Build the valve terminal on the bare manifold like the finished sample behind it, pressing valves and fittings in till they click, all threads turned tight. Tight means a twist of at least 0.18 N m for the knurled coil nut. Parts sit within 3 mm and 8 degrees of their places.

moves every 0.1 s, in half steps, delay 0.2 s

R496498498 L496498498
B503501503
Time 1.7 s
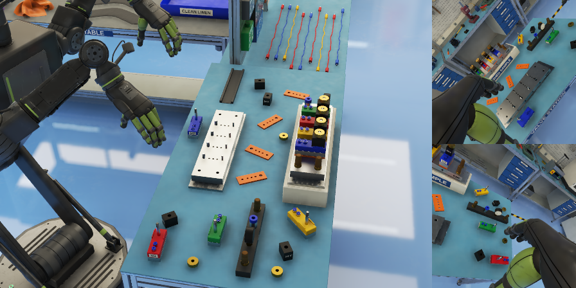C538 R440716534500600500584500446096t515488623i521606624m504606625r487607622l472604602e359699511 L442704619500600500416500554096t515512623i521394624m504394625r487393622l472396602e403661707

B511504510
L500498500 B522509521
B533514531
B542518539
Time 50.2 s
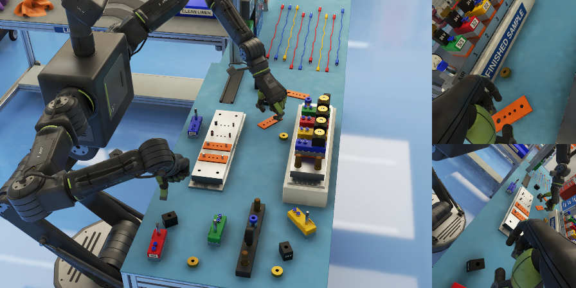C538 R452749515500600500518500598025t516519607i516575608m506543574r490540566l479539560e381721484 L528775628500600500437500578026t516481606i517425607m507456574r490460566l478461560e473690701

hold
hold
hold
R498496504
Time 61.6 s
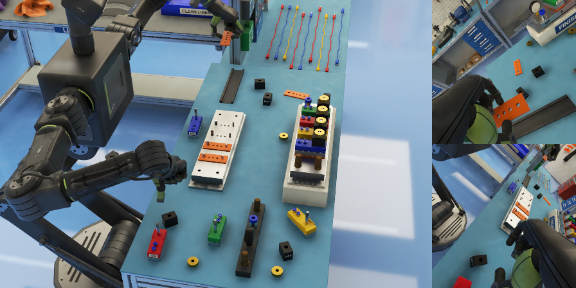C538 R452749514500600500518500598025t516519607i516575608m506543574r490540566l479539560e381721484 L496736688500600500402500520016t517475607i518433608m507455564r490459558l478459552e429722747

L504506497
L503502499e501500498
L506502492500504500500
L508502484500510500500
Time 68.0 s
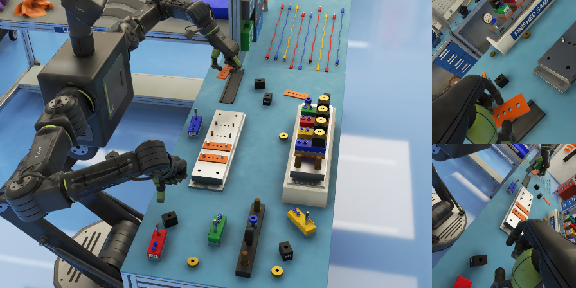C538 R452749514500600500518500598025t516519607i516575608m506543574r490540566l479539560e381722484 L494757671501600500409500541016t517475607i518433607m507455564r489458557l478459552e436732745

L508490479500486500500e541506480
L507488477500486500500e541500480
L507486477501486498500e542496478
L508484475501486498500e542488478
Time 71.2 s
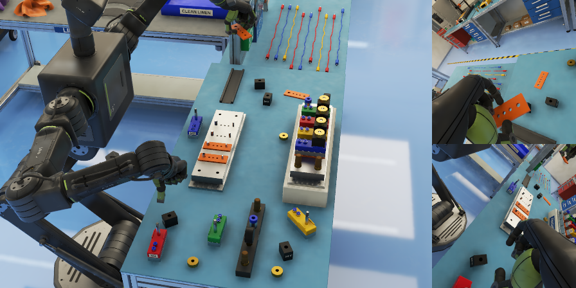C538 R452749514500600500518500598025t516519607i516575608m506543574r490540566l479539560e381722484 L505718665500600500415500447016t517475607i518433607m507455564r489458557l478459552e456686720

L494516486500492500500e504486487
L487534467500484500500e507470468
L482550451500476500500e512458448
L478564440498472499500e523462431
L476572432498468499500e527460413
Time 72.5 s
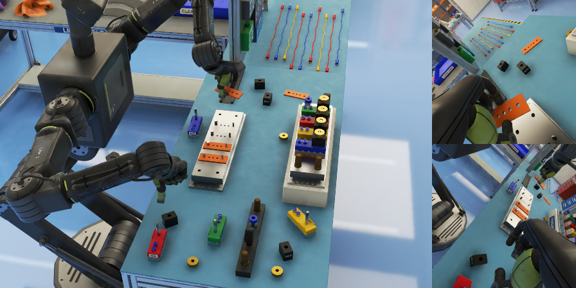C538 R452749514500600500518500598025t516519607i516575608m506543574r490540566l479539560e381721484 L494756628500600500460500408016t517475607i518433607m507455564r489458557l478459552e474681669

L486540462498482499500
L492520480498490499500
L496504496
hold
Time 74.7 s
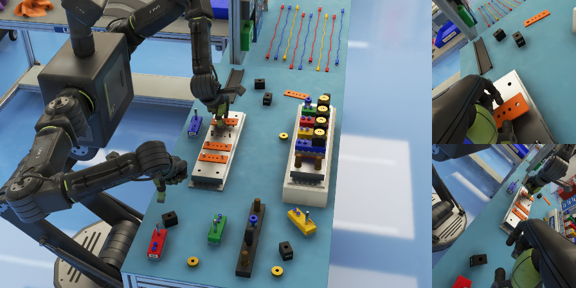C538 R452749514500600500518500598025t516519607i516575608m506543574r490540566l479539560e381722484 L491772618509599492480494402016t517475607i517433608m507455564r489458557l478459552e470678653

L498512504e497502487
L498512504e497502487
L498510504e497502487
L498498504e502502501
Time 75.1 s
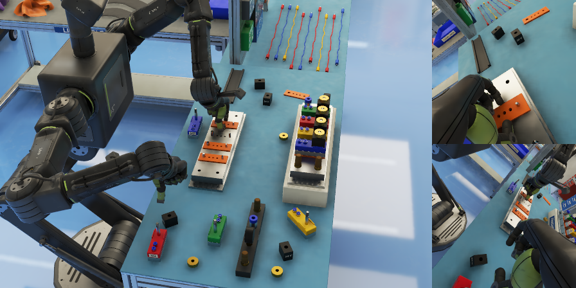C538 R452749514500600500518500598025t516519607i516575608m506543574r490540566l479539560e381722484 L491774617509599493480494402016t518475607i517433608m507455564r489458557l478459552e469678651

L498496504
hold
hold
hold
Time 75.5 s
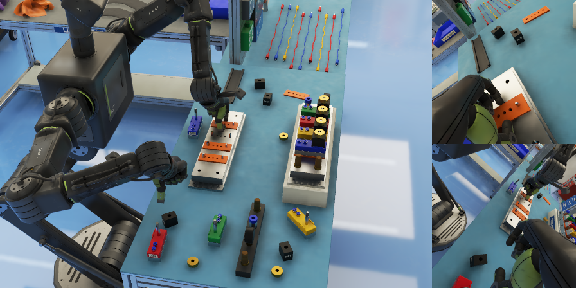C538 R452749514500600500518500598025t516519607i516575608m506543574r490540566l479539560e381722484 L491774617509599493480494402016t518475607i517433608m507455564r489458557l478459552e469678652

hold
Lt499498499i500503499
Lt500499500i500501500
Lt500502500i500498500
Lt500504500i500496500
Lt499507500i499492500m500500502r500501501l500500501
Lt499504500i499494500m500501505r500500502l501502503
Lt499502499m500500506r500502506l500501503
Lm500500506
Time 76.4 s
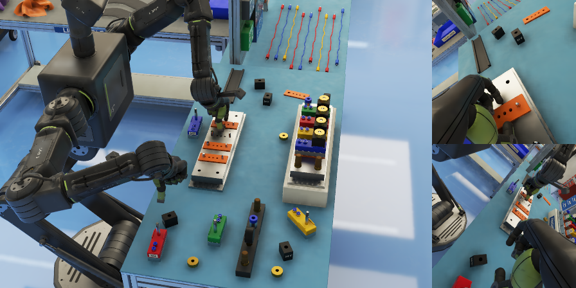C538 R452749514500600500518500598025t516519607i516575608m506543574r490540566l479539560e381722484 L491774618509599493480494402024t517481607i517427608m507455565r490458558l478459553e469678652

Lm500501505r500500504l501502503
Lr500500502l501501503
Lr500500502l501501503
Lm500500501r500500502
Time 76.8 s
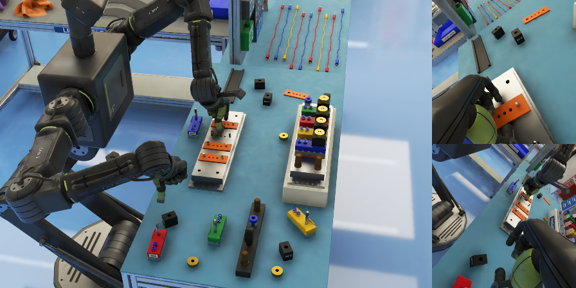C538 R452749514500600500518500598025t516519607i516575608m506543574r490540566l479539560e381722484 L491774618509599493480494402025t517481606i516425608m507456573r490460563l478461557e469678652

L499494502i500499499r500500502l500500502
L499480502e505502513
L504470506i500499500e511506528
L513472513500502500500e516510535
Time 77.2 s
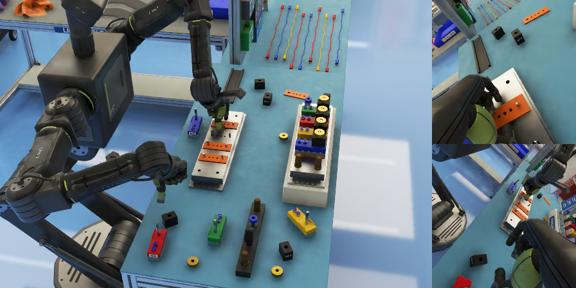C538 R452749514500600500518500598025t516519607i516575608m506543574r490540566l479539560e381722484 L491772618509599493480495402025t517481606i516425607m507457574r490460566l478461560e470678653

L531472527502504501500e522516546
L557468544504506502500e530530571
L576468558504508502500e529534581
L583472566504510502500e516522572
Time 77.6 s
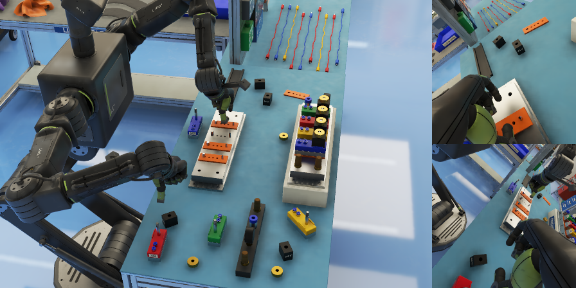C538 R452749514500600500518500598025t516519607i516575608m506543574r490540566l479539560e381722484 L498766623508600494478496403026t517481606i516424608m507457574r490460566l478461560e475682665

L584476568504510502500e504510555
L584482568504510502500e500508545
L585486567504512502500e501510538
L587492568505512503500
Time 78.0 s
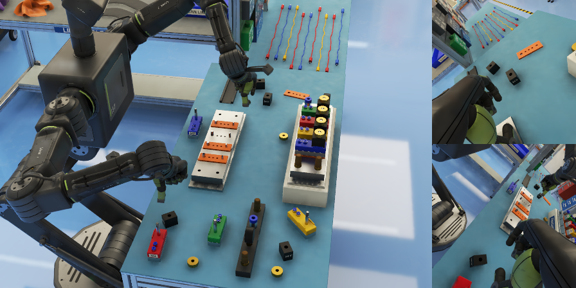C538 R452749514500600500518500598025t516519607i516575608m506543574r490540566l479539560e381722484 L517761638505600495470497405026t517481606i516424608m507457574r490460566l478461560e476686679

L587498568504510502500e513534533
L586506565504510502500e516542530
L584514564504510502500e518552527
L579526561504510502500e519554516
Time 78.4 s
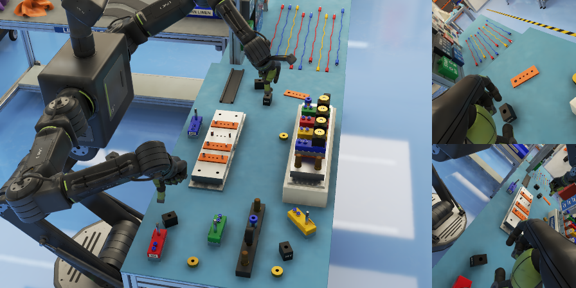C538 R452749514500600500518500598025t516519607i516575608m506543574r490540566l479539560e381722484 L536761653502600498463499407026t517481606i516424608m507457574r490460566l478461560e479692686

L569540554502508501500e516552508
L554550540500508500500e516552504
L536554527500506500500e515550501
L518550513
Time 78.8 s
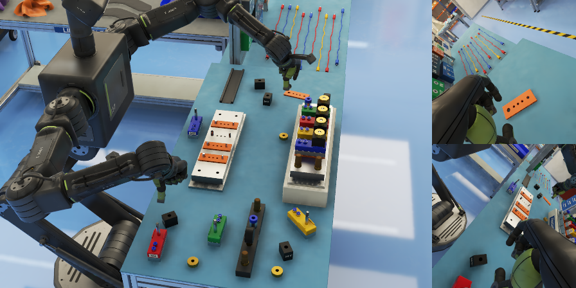C538 R452749514500600500518500598025t516519607i516575608m506543574r490540566l479539560e381722484 L551770665500600500457500410026t517481606i516424608m507457574r490460566l478461560e482704689

L506538505
L500520500
hold
hold
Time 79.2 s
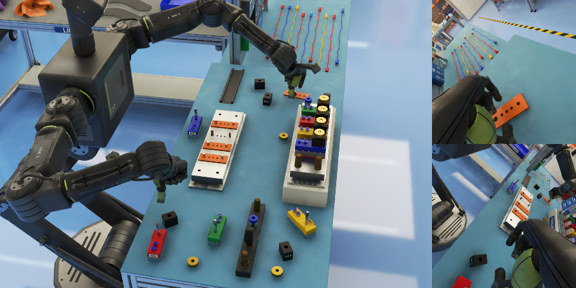C538 R452749514500600500518500598025t516519607i516575608m506543574r490540566l479539560e381722484 L554778667500600500456500410026t517481606i516424608m507457574r490460566l478461560e484709689

hold
L498498504
L498502508
L499504511500498500500
L497506510
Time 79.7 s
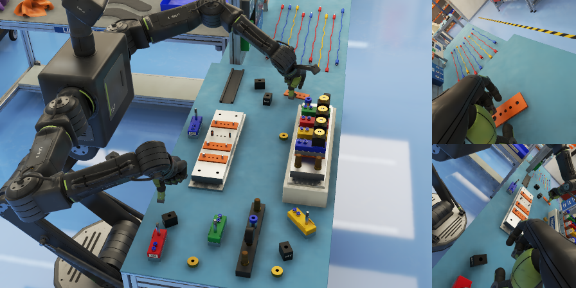C538 R452749514500600500518500598025t516519607i516575608m506543574r490540566l479539560e381722484 L554778668500600500456500410026t517481606i516424608m507457574r490460566l478461560e484710689

L498508508500498500500
L498508508
L498508508
L499508506
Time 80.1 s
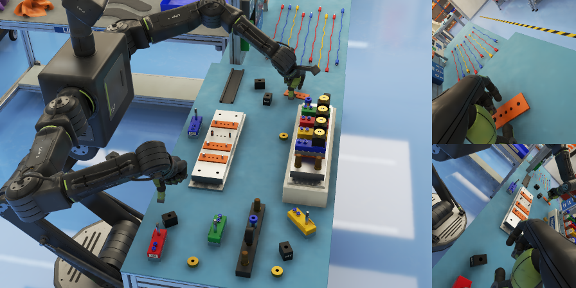C538 R452749514500600500518500598025t516519607i516575608m506543574r490540566l479539560e381722484 L554780669500600500457500410026t517481606i516424608m507457574r490460566l478461560e484711689

L498510504
L497510501
L497510501
L499498502t500501500
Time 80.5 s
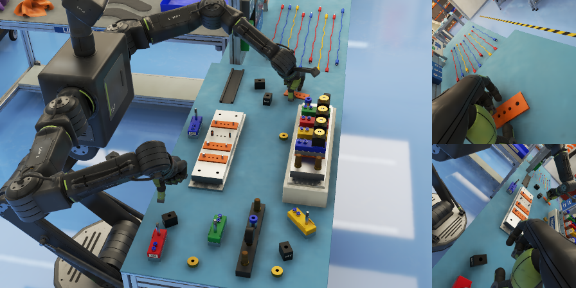C538 R452749514500600500518500598025t516519607i516575608m506543574r490540566l479539560e381722484 L554783670500600501457500410026t517481606i516424608m507457574r490460566l478461560e484712690

hold
hold
hold
hold
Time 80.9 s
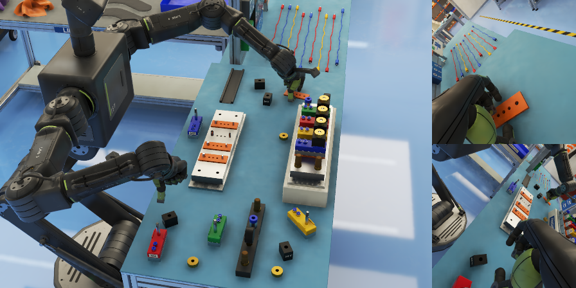C538 R452749514500600500518500598025t516519607i516575608m506543574r490540566l479539560e381722484 L554783670500600500457500410026t517482606i516424608m507457574r490460566l478461560e484712690

hold
Lt500497500i500504500
Lt500496500i500505500
L499500502
Lt500497500i500505500
L497500501i501505500
Li501505500
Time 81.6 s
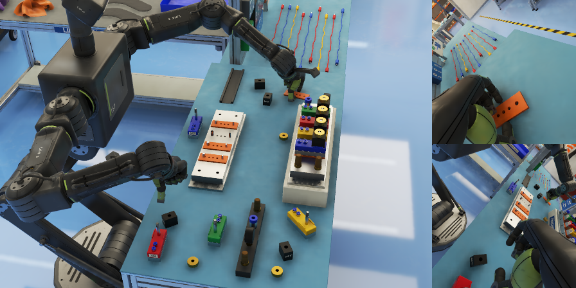C538 R452749514500600500518500598025t516519607i516575608m506543574r490540566l479539560e381722484 L554783670500600500457500410021t516478606i517429608m507457574r490460566l478461560e484712690

L499500502500498500500t501497500i501505500
L499502502t500501500i500501500
Lt500498499i500502499m500500499r500500498l501499498
Lt500497499m500500497r500500497
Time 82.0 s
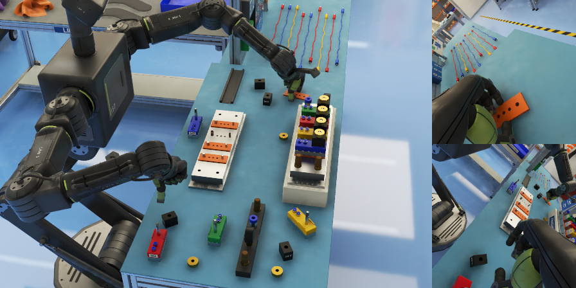C538 R452749514500600500518500598025t516519607i516575608m506543574r490540566l479539560e381722484 L554783670500600501458500409017t517477606i518434608m507457574r490460566l478461560e484712689

Lt500496500i500504499l501499497
Lm500500497r500500497l501500497
Lm500500497r500500497
Lm500500497l500500498
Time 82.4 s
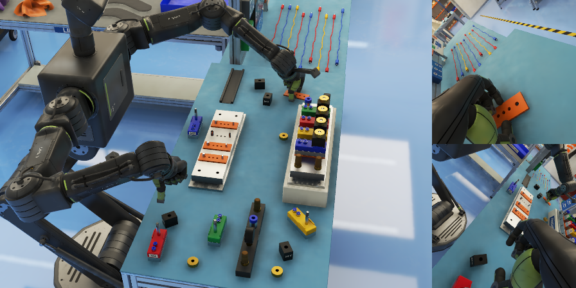C538 R452749514500600500518500598025t516519607i516575608m506543574r490540566l479539560e381722484 L554783670500600500458500409016t517476606i517433608m507457571r490460564l479460557e484712689

Lm500500497r500500497l500500498
L498502504
L498496504m500500497r500499497l500499498
L498488504
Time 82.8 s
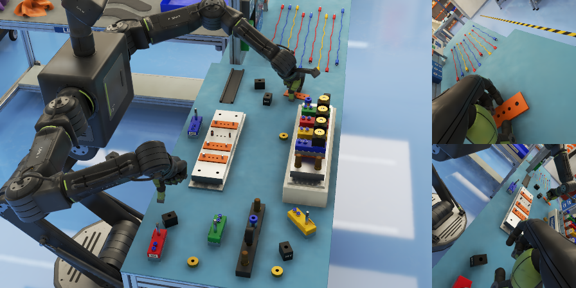C538 R452749514500600500518500598025t516519607i516575608m506543574r490540566l479539560e381722484 L554783670500600500458500409016t517475607i517433608m507456568r490460560l479460554e484712689

L498480504
L499476502t500498498m500499499r500499499l500499499
L497470501
L495462497
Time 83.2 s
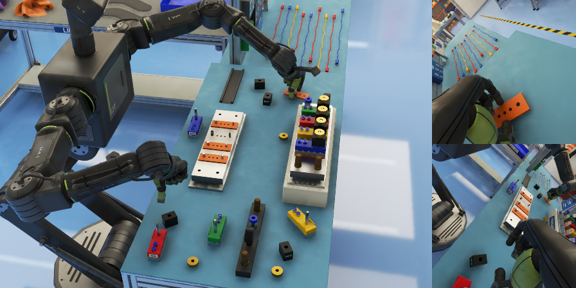C538 R452749514500600500518500598025t516519607i516575608m506543574r490540566l479539560e381722484 L554780670500600500458500409016t517475607i517433608m507456565r490459558l478459553e484711690

L480452486500498500500
L464448469500496500500
L446448451498494499500e493462492
L430456434498494499500e493460483
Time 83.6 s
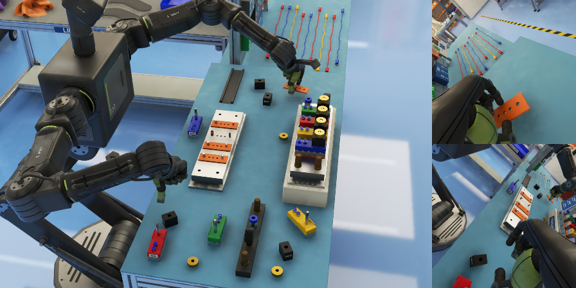C538 R452749514500600500518500598025t516519607i516575608m506543574r490540566l479539560e381722484 L551771667500600500459500409016t517475607i517433608m507456565r490458558l478458552e482706690

L419464424500492500500
L415474420500492500500
L413482419500492500500
L413488419499490502500e500478446
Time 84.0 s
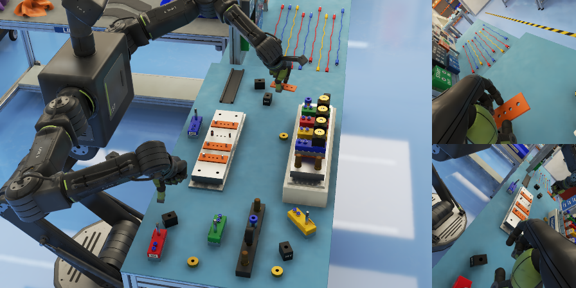C538 R452749514500600500518500598025t516519607i516575608m506543574r490540566l479539560e381722484 L536763652501600500463500407016t517475607i517433608m507456565r490458558l478458552e481699686

L412494416499490502500e494466435
L412498416499492502500e488458425
L411502418499492502500e487468422
L411506418499490502500e491488424
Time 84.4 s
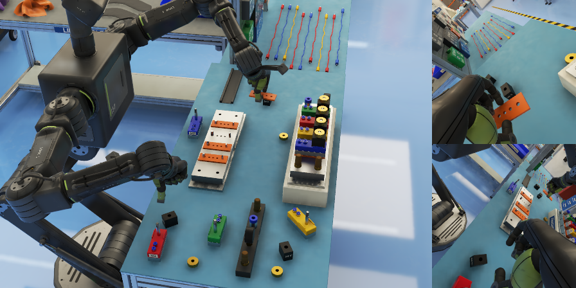C538 R452749514500600500518500598025t516519607i516575608m506543574r490540566l479539560e381722484 L517760633500600500469500405016t517475607i517433608m507456565r490458558l478458552e480692673

L413512419499490502500e493502423
L416516421498492499500e495516424
L426524432498494499500e497526434
L441530448499494502500
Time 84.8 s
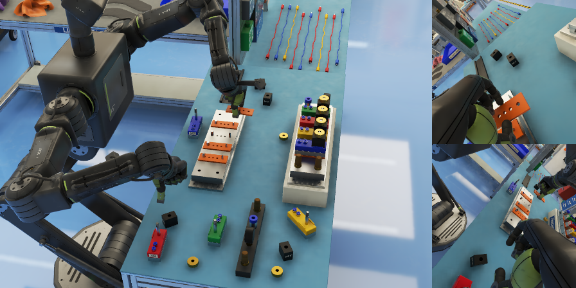C538 R452749514500600500518500598025t516519607i516575608m506543574r490540566l479539560e381722484 L499762614500600501476501403016t517475607i517433608m507456565r490458558l478458552e478691656

L464524469
L484516488e504520487
L495508497497500501500e507516499
Le504508502
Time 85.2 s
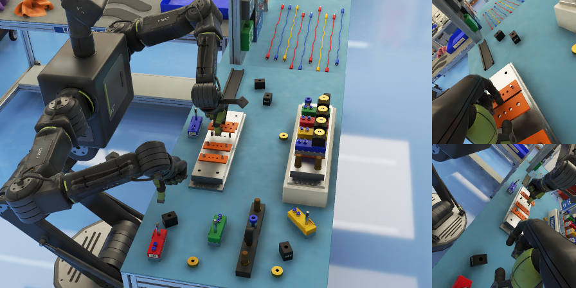C538 R452749514500600500518500598025t516519607i516575608m506543574r490540566l479539560e381722484 L488768604500600501480501402016t517475607i517433608m507456565r490458558l478458552e478696648

hold
hold
hold
L498500504503502495500e488480488
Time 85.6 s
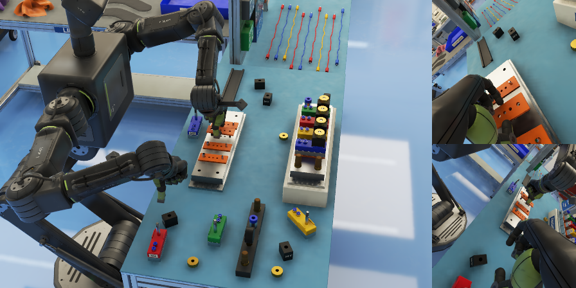C538 R452749514500600500518500598025t516519607i516575608m506543574r490540566l479539560e381722484 L488769604500600500480500402016t517475607i517433608m507456565r490458558l478458552e479697648

L498502508503504490500e474458476
L498504508502502492500e477466480
L497506505502500496500e488488488
L500508504e495498491
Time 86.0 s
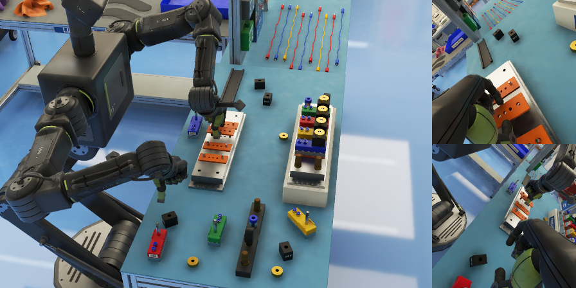C538 R452749514500600500518500598025t516519607i516575608m506543574r490540566l479539560e381722484 L488769604504600501478502402016t517475607i517433608m507456565r490458558l478458552e475691645

L501510503e497500492
L499510502e497502492
L498510504e497502492
L498510504e497502492
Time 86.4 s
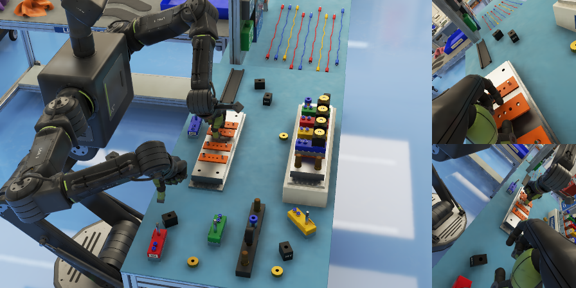C538 R452749514500600500518500598025t516519607i516575608m506543574r490540566l479539560e381722484 L488772604505600502478503402016t517475607i517433608m507456565r490458558l478458552e475691643

L498508504e497500492
L498510504e497502492
L498510504e497502492
L498498504e499500497
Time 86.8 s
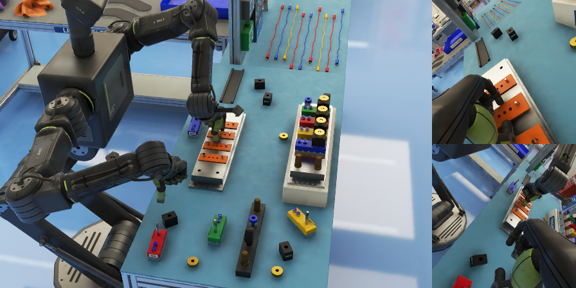C538 R452749514500600500518500598025t516519607i516575608m506543574r490540566l479539560e381722484 L488774604505600502478503402016t517475607i517433608m507456565r490458558l478458552e474691642

Le501504498
hold
hold
hold
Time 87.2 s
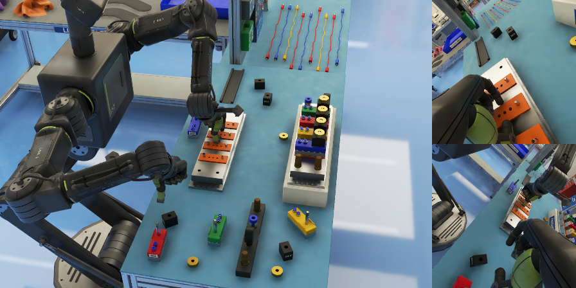C538 R452749514500600500518500598025t516519607i516575608m506543574r490540566l479539560e381722484 L488774604505600502478503402016t517475606i517433608m507456565r490458558l478458552e474691643

hold
R492506485 Lt499498499i501504498
R484516465 Lt499499500i500501500
R476528444 Lt500501500i500499500
R474534431 Lt500504500i500496500
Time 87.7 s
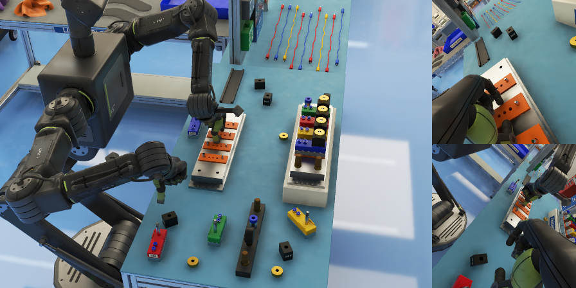C538 R451750512500600500518500598025t516519607i516575608m506543574r490540566l479539560e379722484 L488774604505600502478503402016t517475607i517433608m507456565r490458558l478458552e474691643

R476528439 Lt499506501i499494500
R481520457497498501500 L499496502t498507500i499493499m500501504r500500503l500501502
R488510479497498501500 L499486502t498506500m500500506r500500504l501503503e503502504
L499478502t499504499m500501507r500501503l500501503e506502510
